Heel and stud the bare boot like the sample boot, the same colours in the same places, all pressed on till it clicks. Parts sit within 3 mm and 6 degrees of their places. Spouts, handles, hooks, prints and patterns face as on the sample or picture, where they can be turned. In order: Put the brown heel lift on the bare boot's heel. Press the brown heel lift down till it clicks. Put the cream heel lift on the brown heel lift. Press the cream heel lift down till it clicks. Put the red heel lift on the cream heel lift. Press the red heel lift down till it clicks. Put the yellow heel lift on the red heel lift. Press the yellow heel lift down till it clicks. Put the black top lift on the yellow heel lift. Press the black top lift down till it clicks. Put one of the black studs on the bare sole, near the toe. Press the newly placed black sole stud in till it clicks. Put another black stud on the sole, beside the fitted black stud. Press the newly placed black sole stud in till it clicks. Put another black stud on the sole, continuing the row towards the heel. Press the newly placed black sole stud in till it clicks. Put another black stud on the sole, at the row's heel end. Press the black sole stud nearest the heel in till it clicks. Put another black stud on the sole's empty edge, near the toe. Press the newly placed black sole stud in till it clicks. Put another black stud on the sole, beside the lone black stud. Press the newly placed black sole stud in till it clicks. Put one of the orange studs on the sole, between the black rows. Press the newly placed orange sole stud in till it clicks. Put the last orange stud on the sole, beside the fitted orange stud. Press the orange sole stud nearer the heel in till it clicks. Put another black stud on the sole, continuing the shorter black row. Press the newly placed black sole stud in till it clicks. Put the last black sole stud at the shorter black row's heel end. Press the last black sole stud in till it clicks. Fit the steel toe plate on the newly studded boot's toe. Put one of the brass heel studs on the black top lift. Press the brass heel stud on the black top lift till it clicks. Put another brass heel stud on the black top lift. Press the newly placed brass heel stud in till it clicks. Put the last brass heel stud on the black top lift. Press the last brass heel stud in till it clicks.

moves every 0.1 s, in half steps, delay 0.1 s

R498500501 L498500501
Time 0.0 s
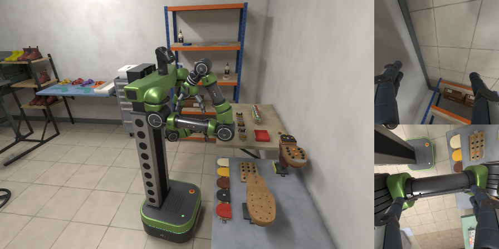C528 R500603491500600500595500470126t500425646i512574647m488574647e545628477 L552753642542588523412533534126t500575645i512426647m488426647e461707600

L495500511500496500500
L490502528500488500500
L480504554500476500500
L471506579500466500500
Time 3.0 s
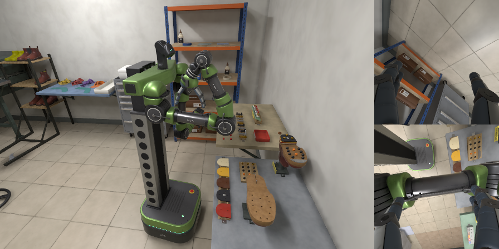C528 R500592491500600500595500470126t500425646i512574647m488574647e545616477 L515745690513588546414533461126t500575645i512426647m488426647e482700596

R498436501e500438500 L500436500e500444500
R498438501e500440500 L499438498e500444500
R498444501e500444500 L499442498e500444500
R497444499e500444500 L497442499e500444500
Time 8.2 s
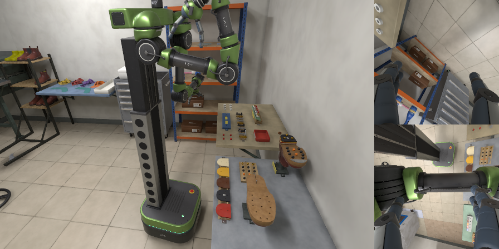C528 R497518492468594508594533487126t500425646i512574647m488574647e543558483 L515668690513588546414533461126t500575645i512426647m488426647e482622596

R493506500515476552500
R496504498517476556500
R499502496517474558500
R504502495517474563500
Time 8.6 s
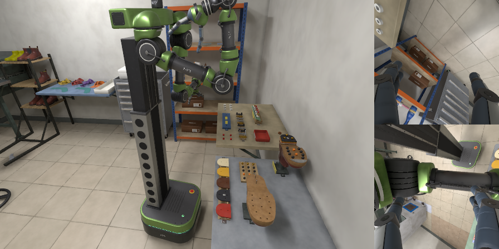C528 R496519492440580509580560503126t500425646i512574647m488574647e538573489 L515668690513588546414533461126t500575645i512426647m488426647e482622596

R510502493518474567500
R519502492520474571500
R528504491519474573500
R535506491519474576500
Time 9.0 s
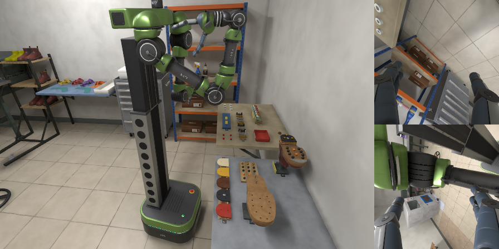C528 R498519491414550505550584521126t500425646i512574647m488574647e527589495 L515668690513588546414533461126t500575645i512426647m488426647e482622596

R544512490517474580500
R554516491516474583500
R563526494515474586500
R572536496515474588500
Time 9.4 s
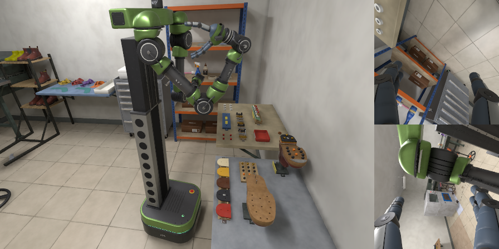C528 R506519489400506494504594534126t500425646i512574647m488574647e511605501 L515668690513588546414533461126t500575645i512426647m488426647e482622596

R579548501513474592500
R583562503511476593500
R586578508508476593500
R590596513505478595500
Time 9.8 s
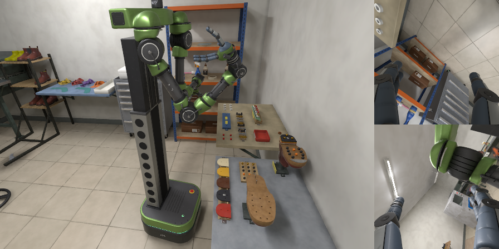C528 R520526489413456479452579537126t500425646i512574647m488574647e488618505 L515668690513588546414533461126t500575645i512426647m488426647e482622596

R590616517500480598500
R589638523495486601500
R585664523488492606500
R579694522478500612500
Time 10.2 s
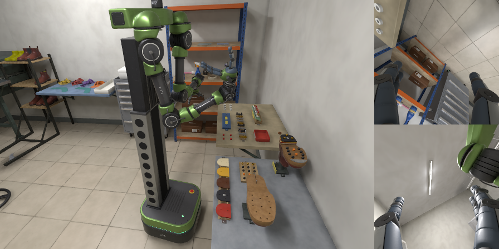C528 R536545492452417472413539530126t500425646i512574647m488574647e462623504 L515668690513588546414533461126t500575645i512426647m488426647e482622596

R567732518468508619500
R549776513459514627500
R520822508449518634500
R479862509443516643500
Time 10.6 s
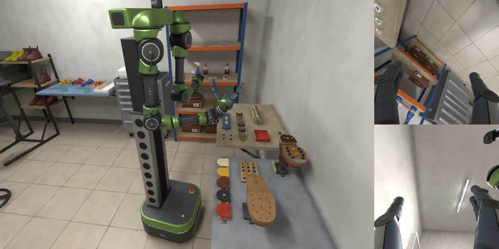C528 R550584496517402490408481533126t500425646i512574647m488574647e435621502 L515668690513588546414533461126t500575645i512426647m488426647e482622596

R433892522431510650500
R396886549420500651500
R384838571409484639500
R396762582405466617500
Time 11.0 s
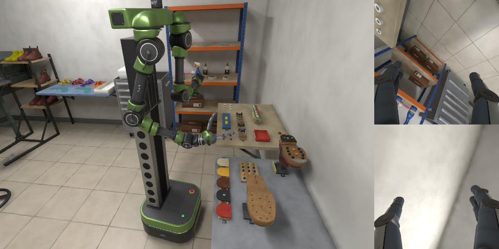C528 R544640499579440515443438553126t500425646i512574647m488574647e418616505 L515668690513588546414533461126t500575645i512426647m488426647e482622596

R419688577405454596500
R441634563409446576500
R454594547412444563500
R459568529417442552500
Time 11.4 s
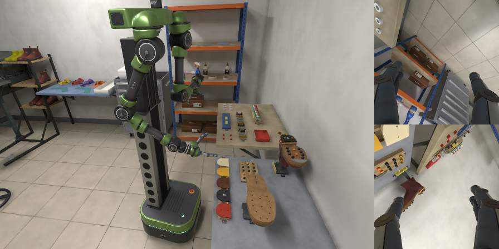C528 R528681514585518550464450579126t500425646i512574647m488574647e407610509 L515668690513588546414533461126t500575645i512426647m488426647e482622596

R463546512421442544500
R461532499426442541500
R460522486431444538500
R459512477435446536500
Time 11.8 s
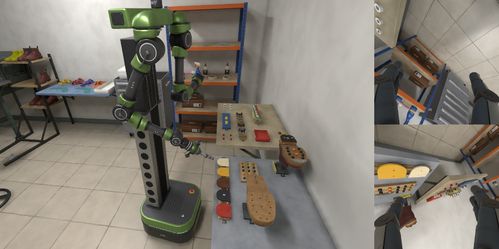C528 R522690517560557556450473582126t500425646i512574647m488574647e406609508 L515668690513588546414533461126t500575645i512426647m488426647e482622596

R458504468440450532500
R459496463444452532500
R458490458450456530500
R462486456454460528500
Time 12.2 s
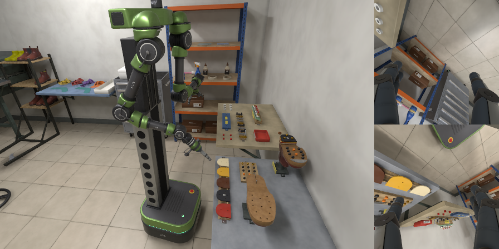C528 R513692511528587542429490569126t500425646i512574647m488574647e406609507 L515668690513588546414533461126t500575645i512426647m488426647e482622596

R464482456459464525500
R468480459463468524500
R470478462468472521500
R473480465473476520500
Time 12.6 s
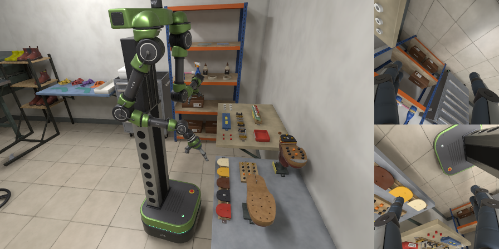C528 R507689504507597523417493555126t500425646i512574647m488574647e406609506 L515668690513588546414533461126t500575645i512426647m488426647e482622596

R477480469477480515500
R481482474481482515500
R487484480485486510500
R490490485488490508500
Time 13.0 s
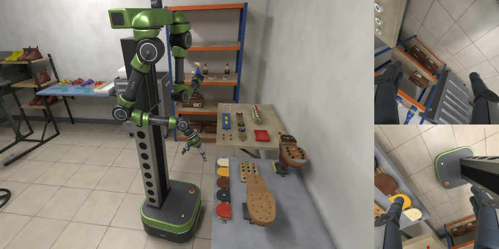C528 R503686499496599511412492546126t500425646i512574647m488574647e406609506 L515668690513588546414533461126t500575645i512426647m488426647e482622596

R493494490
hold
hold
hold
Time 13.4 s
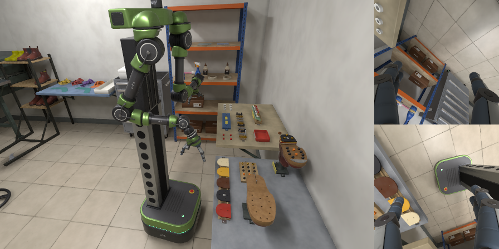C528 R502685497494600507410491543126t500425646i512574647m488574647e406609506 L515668690513588546414533461126t500575645i512426647m488426647e482622596

hold
B501497501
B505488504
B510476508
B515464512
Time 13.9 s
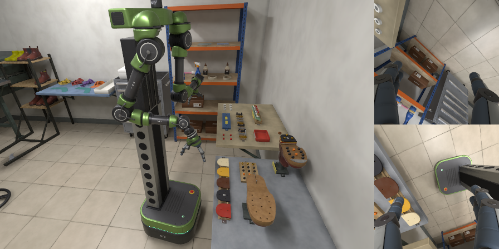C528 R502685495494600506410492543126t500425646i512574647m488574647e406609503 L514669688513588546415533460126t500575645i512426647m488426647e482622594

B519454514
B522447517
B524442519
B525440520
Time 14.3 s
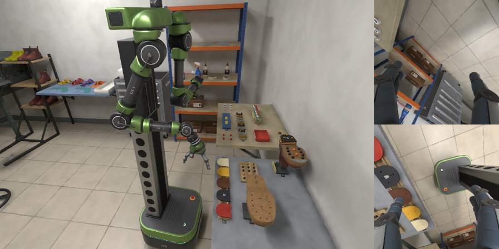C528 R508685472493600506408491538126t500425646i512574647m488574647e412609475 L510668665510588547417533456126t500575645i512426647m488426647e482622569

B525440519
B524444518
B522449517
B518456514
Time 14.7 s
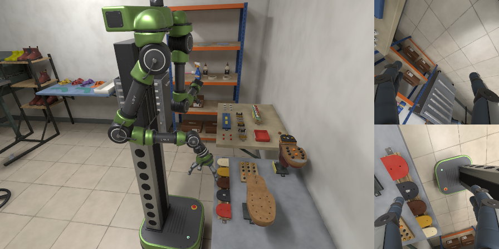C528 R516685449493600506406491533126t500425646i512574647m488574647e420609447 L507668642508588548419533451126t500575645i512426647m488426647e485622545

B514466511
B509477507
B504489504
hold
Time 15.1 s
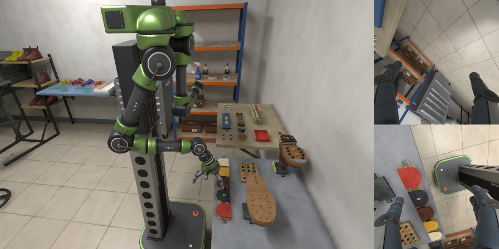C528 R520686438493600506405491531126t500425646i512574647m488574647e423609435 L506668631506588548420534449126t500575645i512426647m488426647e486622535

hold
hold
hold
hold
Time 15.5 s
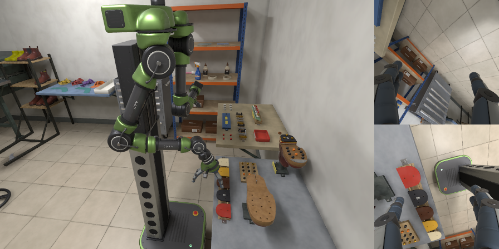C528 R519685440493600505405491531126t500425646i512574647m488574647e423609435 L506669633507588547421533449126t500575645i512426647m488426647e486622535

hold
hold
hold
hold
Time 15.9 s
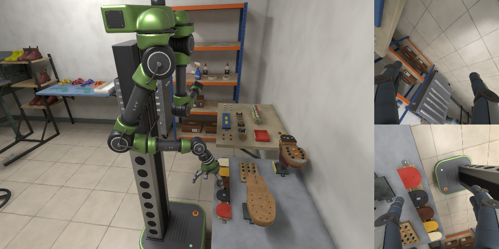C528 R520685439493600506405491531126t500425646i512574647m488574647e423609435 L506668632506588548421533449126t500575645i512426647m488426647e486622534

hold
hold
hold
hold
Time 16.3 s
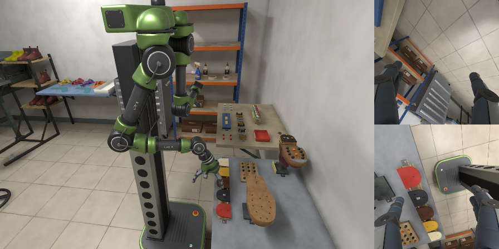C528 R520685439493600506405491531126t500425646i512574647m488574647e423609435 L506668632506588547421533449126t500575645i512426647m488426647e486622534

hold
R506500508t500504500i500496500m500496500
R515504522499498498500t500512500i500488500m500488500
R529518542499496498500
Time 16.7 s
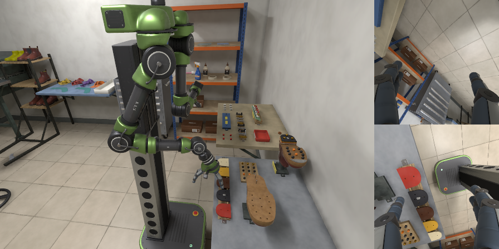C528 R520685440493600506405491531122t500429646i512569647m488569647e424610433 L506668632506588548421533449126t500575645i512426647m488426647e486622534

R543534559498494496500t500511499i500489499m500489499
R556550575498492496500t500511499i500490499m500490499
R563560587497490495500t500510501i500493501m500493501
R567566594497490495500t500502500i500498500m500498500
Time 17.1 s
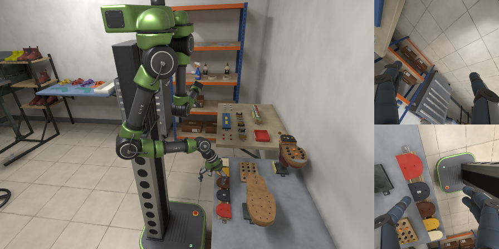C528 R529692451495600504404494527095t500444645i512556647m488556647e436615425 L506668632506588548421533449126t500575645i512426647m488426647e486622534

R566568597497490495500t500510501i500492501m500492501
R565566595497490495500t500523499i500481500m500481500
R561564591497490495500t500504500i500497500m500497500
R556560582497490495500t500493499i500505499m500505499
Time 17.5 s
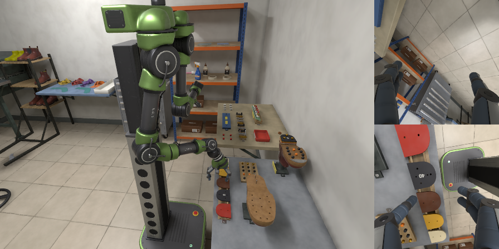C528 R540704467497600502402497521067t500459646i512544647m488544647e454621427 L506668632506588548421533449126t500575645i512426647m488426647e486622534

R549556570497492495500
R537552555498494496500
R525548539499496498500i500502500m500502500
R515540522501496497500
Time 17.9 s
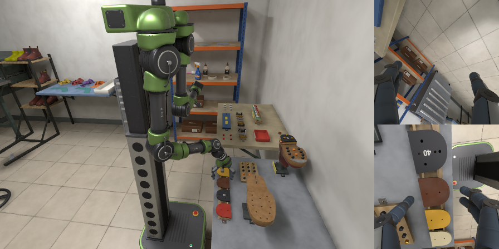C528 R547713477499600500401499517090t500446645i512553646m488553646e466623434 L506668632506588547421533449126t500575645i512426647m488426647e486622534

R507530510
R501520502
hold
R497506499
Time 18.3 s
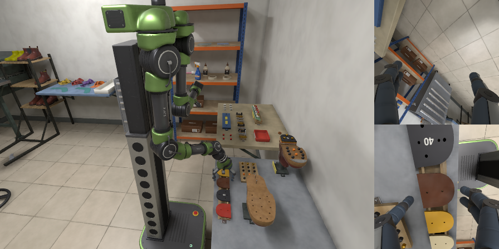C528 R548717479500600500401500516091t500446645i512553647m488553647e468623435 L506668632506588547421533449126t500575645i512426647m488426647e486622534

hold
hold
hold
R499500498
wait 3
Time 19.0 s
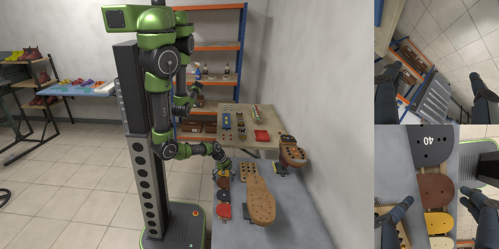C528 R548718479500600500401500516091t500446645i512553647m488553647e468623436 L506668632506588548421533449126t500575645i512426647m488426647e486622534

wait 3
R496510497
R496520497
R496526497
R497526499t500505500i500496500m500496500
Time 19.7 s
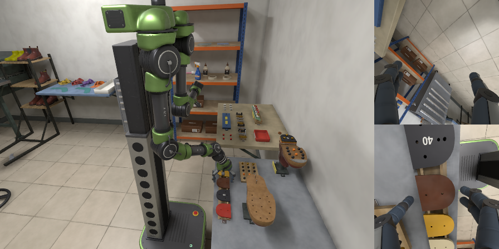C528 R548720478500600500401500516091t500446645i512553647m488553647e469623436 L506668632506588547421533449126t500575645i512426647m488426647e486622534

R499522498t500513500i500488500m500488500
R500518500
Rt500511500i500488500m500488500
Rt500505500i500497500m500497500
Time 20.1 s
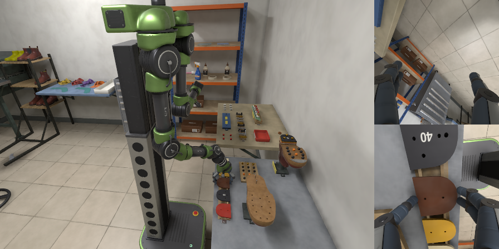C528 R548723478500600500401500516075t500454645i512546647m488546647e470623437 L506668632506588547421533449126t500575645i512426647m488426647e486622534

Rt500518498i500487499m500487499
Rt500531494i500477498m500477498
R497504499498500501500t500534493i500474497m500474497
Rt500536492i500471496m500471496
hold
